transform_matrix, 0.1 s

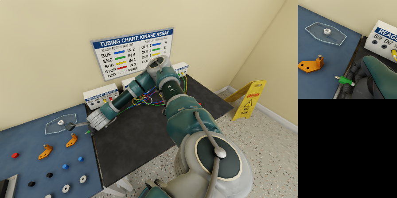R 538 -78 23, 3 32 -95, 95 -29 -7, 0, tips 18 36 105, 19 57 106, 6 45 62, -10 43 55, -22 42 51. Base. Head -49 46. Camera 106 -66 595, 45 -52 -72, -76 -65 0
matrix: 0.295 0.955 0.033 0.538 0.901 -0.290 0.322 -0.078 0.317 -0.065 -0.946 0.023; gripper: 0.000; thumb: 0.018 0.036 0.105; index: 0.019 0.057 0.106; middle: 0.006 0.045 0.062; ring: -0.010 0.043 0.055; little: -0.022 0.042 0.051
base: 0.000 0.000 0.000
head: -0.858 0.803

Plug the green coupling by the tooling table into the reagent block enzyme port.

matrix: 0.230 0.973 0.016 0.540 0.913 -0.221 0.341 -0.098 0.336 -0.064 -0.940 0.031; thumb: 0.022 0.055 0.094; index: 0.022 0.040 0.095; ring: -0.011 0.043 0.055; little: -0.021 0.042 0.051
base: 0.000 0.000 0.001
head: -0.857 0.803
